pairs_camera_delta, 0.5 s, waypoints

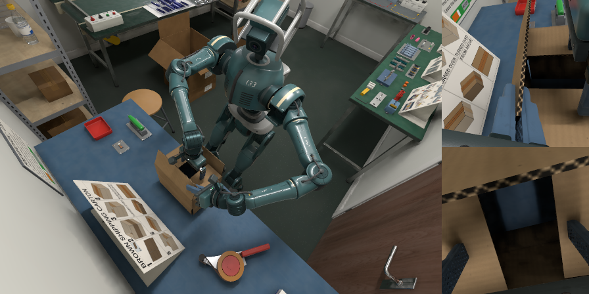R -124 92 924, -11 56 82, -71 -62 33, 110. L -118 156 827, -81 -16 56, 59 -30 75, 3. Base. Camera 1019, 11 -56 -82

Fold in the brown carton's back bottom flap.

R: position x=-1 y=+2 z=+2 rotation rx=+0.0 ry=+0.0 rz=+0.2 | L: position x=+11 y=-3 z=+19 rotation rx=-15.4 ry=-13.0 rz=+7.3 grip=-3
